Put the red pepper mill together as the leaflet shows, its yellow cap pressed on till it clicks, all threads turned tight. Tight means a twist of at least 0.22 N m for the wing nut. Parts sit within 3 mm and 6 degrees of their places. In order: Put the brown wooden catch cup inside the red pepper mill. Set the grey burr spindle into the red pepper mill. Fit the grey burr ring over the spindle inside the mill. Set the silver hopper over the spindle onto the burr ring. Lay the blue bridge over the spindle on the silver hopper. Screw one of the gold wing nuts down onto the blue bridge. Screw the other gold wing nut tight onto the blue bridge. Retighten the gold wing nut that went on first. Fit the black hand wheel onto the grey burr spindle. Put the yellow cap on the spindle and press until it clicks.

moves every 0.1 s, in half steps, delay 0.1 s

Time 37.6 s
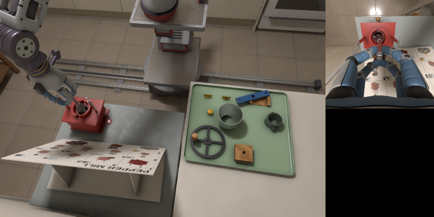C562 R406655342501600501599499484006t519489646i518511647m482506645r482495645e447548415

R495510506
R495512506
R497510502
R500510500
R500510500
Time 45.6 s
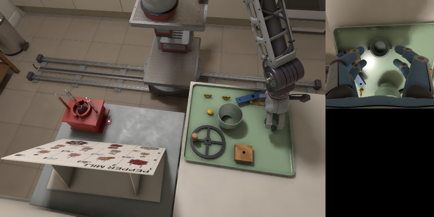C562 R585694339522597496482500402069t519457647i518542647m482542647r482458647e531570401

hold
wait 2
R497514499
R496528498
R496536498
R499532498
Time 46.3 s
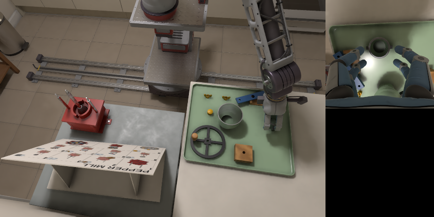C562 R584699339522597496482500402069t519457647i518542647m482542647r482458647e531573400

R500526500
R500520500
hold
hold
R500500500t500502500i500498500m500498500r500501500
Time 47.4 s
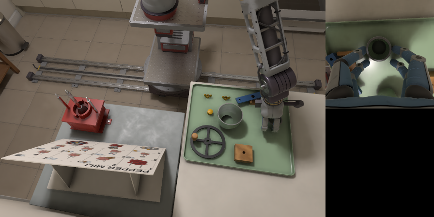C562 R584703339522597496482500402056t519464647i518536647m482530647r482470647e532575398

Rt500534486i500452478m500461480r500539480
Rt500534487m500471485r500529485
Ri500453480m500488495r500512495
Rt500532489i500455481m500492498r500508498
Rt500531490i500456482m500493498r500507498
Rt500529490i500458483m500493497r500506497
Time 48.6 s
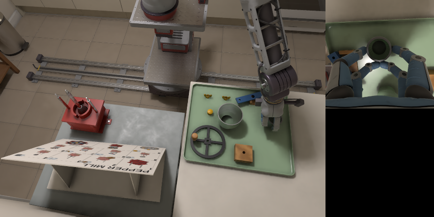C562 R583698339522597496482500402056t518464646i518536647m482506639r482494639e530571400

R423432504i500462486m500496498r500504498
R407434505
R402442506
R397454505
R392462506
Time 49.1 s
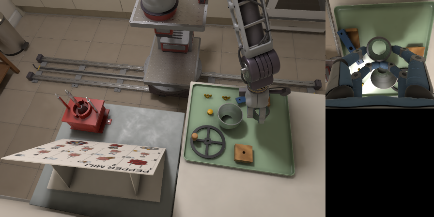C562 R561682340522597496482500402056t518464646i518536647m482506639r482494639e514555406

R390468505
R390468505
R390468505
R390468505
R388470506
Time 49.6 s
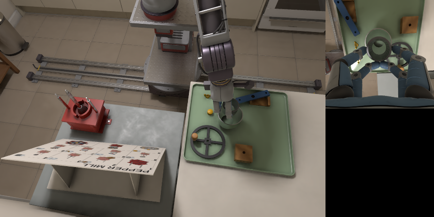C562 R533674342522597496482500402056t518464646i518536647m482506639r482494639e498546411

R388470506501498502500
R390470505
R391470507
R391468507
R390468505
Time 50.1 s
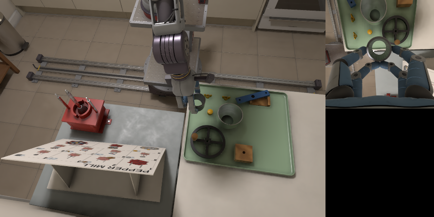C562 R503666343522597497483500401056t518464646i518536647m482506639r482494639e484540416

R390470505
R390470505
R390468505
R390468505
R390470505
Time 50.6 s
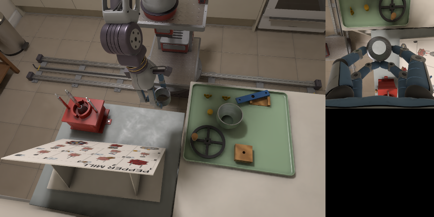C562 R474658345522597497483500401056t518464646i518536647m482506639r482494639e471538421

R391470507
R390468505
R390468505
R390470505
R391470507
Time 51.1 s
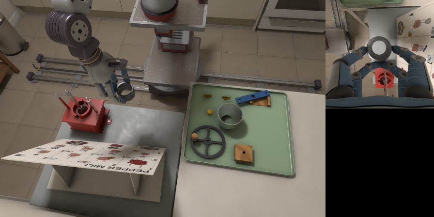C562 R445650346522597497483501402056t518464646i518536647m482506639r482494639e460539423

R391470507
R390470505
R390470505
R391476507
R398500507
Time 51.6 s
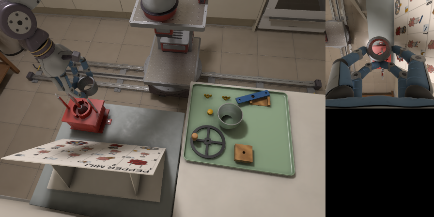C562 R416642348522597497483501402056t518464646i518536647m482506639r482494639e447543423

R411532505
R448570502
R481598501
R499612498
R500608500
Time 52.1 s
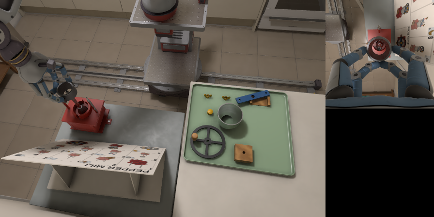C562 R401658349522597497483501402056t518464646i518536647m482506639r482494639e437552416

R502586499
R502558499
R501528502
hold
R500498500
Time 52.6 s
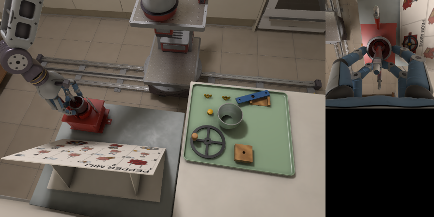C562 R402675349522597497483501402056t518464646i518536647m482506639r482494639e434557412

hold
hold
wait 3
R498504501498500501500
R497508502
R498508501497500499500
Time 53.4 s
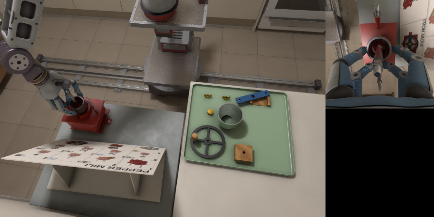C562 R401676349521598496483500401056t518464646i518536647m482506639r482494639e434558412

R500506500
hold
hold
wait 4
R501500502500502500500
R501502502498504501500
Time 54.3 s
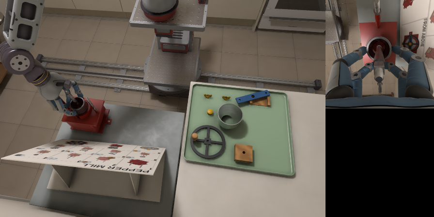C562 R401677349522597495482499402056t518464646i518536647m482506639r482494639e433558412

R501504502
R498504501
R498504501
R500504500
hold
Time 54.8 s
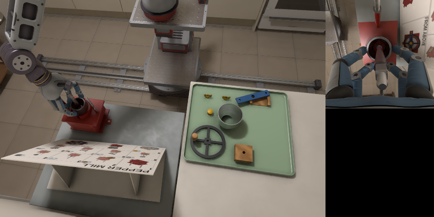C562 R401678349521598494481498402056t518464646i518536647m482506639r482494639e433558412

R500500500
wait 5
R500502500
R499506498
R499508498502498499500
R500508500
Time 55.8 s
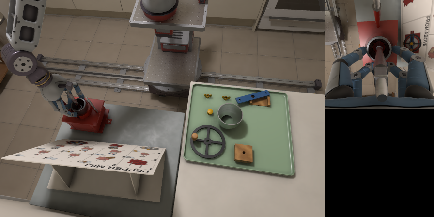C562 R401680349521598495481499402056t518464646i518536647m482506639r482494639e433559411

R500508500500500500500
R500508500
hold
R500502500
hold
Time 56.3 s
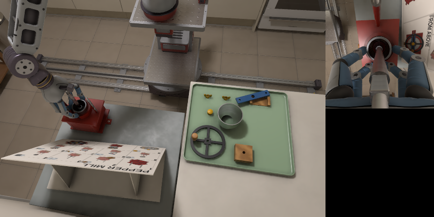C562 R401681349521598495481499402056t518464646i518536647m482506639r482494639e432560411

hold
Rm500497499r500503499
Rt500520495i500471491m500505502r500495502
Rt500507499i500489498m500521507r500479507
Rt500497500i500502499m500531508r500468508
R500502500500500500500t500496500i500504499m500533507r500467507
Rt500496500m500528503r500468504
Rm500510500r500483501
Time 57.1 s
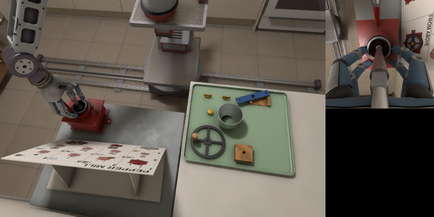C562 R401681349521598495482499402060t518462647i518537647m482536647r482466646e433560411

Rt500499500i500501500m500501500r500497500
Rm500497500r500504500
hold
hold
hold
R500480500
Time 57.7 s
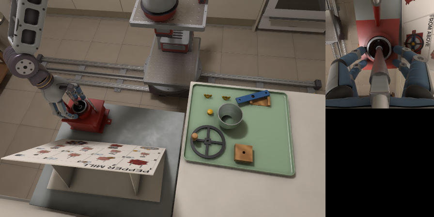C562 R401681349521598495482499402063t518460647i518539646m482540647r482460647e432560410

R501454502
R501422502
R500402500
R503388501
R512394499t500498500i500502500m500502500r500498500
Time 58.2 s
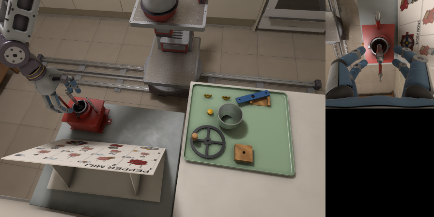C562 R401664349521598495481499402063t518460647i518539646m482540647r482460647e438551417

R547434497501496502500t500495500i500506500m500505500r500495500
R586482495502494503500t500492500i500509500m500509500r500492500
R609514493502492503500t500490500i500511500m500511500r500489500
R612524494501492504500t500489500i500512500m500512500r500488500
R612528494501492504500t500488500i500512500m500512500r500488500
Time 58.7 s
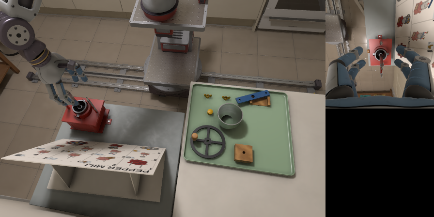C562 R416654348519598496485499401079t518452647i518547647m482547647r482453647e448544420

R612528494501494504500t500491500i500509500m500509500r500491500
R611528492501494504500
R611528492501492504500
R612528494501492504500
R612528494501492504500
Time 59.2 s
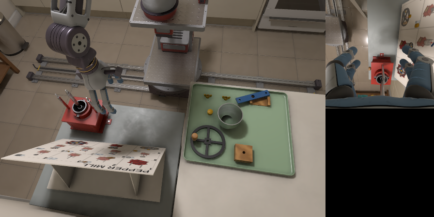C562 R448662346514599498493499400103t518440647i518559647m482560647r482441647e464541418

R612528494499494503500
R611528492501494502500
R612526494502492503500
R611528492501492504500
R612528494499492506500
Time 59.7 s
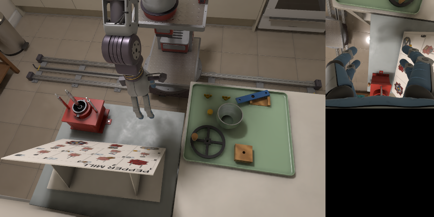C562 R478669345510600500499500400103t518440647i518559647m482560647r482440647e478542413

R612528494499494503500
R612526494499492503500
R609526493501492504500
R612528494501492504500
R612528494499494503500
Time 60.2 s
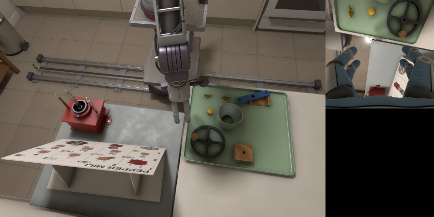C562 R507676343505600500506500400103t518440647i518559647m482560647r482440647e494547408

R612528494499494503500
R611528492499492503500
R611526492501492504500
R605526494501494504500
R585522497499494503500
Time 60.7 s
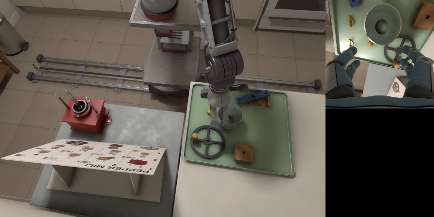C562 R536684341501600501512501401103t518440647i518559647m482560647r482440647e511556404

R559516498498496501500
R529506500
R509502499
hold
hold
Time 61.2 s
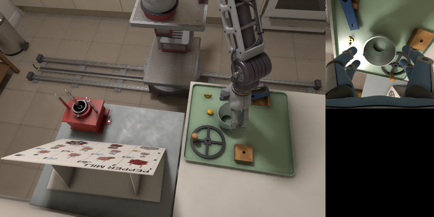C562 R546686341500600500515500401103t518440647i518559647m482560647r482440647e516559403

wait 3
R498510501
R497522502
R497528502
R500526500
R500522500
